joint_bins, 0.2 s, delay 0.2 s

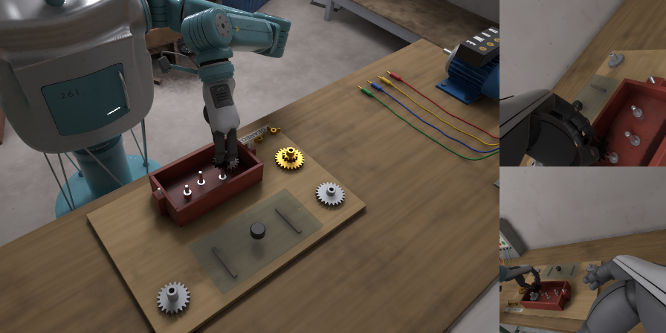R joints 99 63 -20 117 -69 91 -92, 436 -205 294, -12 82 -56, 98 0 -21, 96, tips 15 -12 123, 21 106 124, 4 106 125. L joints 103 36 -60 106 62 -93 48, 606 136 102, 2 -1 -100, -97 22 -3, 9, tips 15 -34 124, 24 -60 125, 6 -56 125. Torso joints 127. Camera 1074 -132 655, -55 39 -74, 56 83 3

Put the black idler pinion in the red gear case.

128 128 128 128 128 128 128 255 128 128 128 128 128 128 128 128 128 125 130 129 127 132 134 116 0 128 128 128 128 128 128 128 128 128 128
